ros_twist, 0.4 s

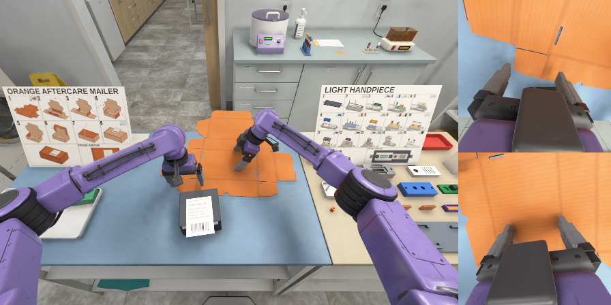R 633 -33 19, 0 43 -90, 100 0 0, 93. L 511 148 37, 0 -7 -100, 1 -100 7, 94. Base. Head 0 49. Camera 125 0 629, 66 0 -75, 0 -100 0

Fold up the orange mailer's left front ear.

right_twist: {linear: {x: 0.000, y: 0.000, z: 0.000}, angular: {x: 0.00, y: 0.00, z: 0.00}}
right_gripper: {position: 0.094}
left_twist: {linear: {x: 0.014, y: 0.002, z: -0.010}, angular: {x: 0.00, y: 0.00, z: -0.07}}
left_gripper: {position: 0.094}
cmd_vel: {linear: {x: 0.000, y: 0.000}, angular: {z: 0.000}}
head: {pan: 0.00, tilt: 0.00}
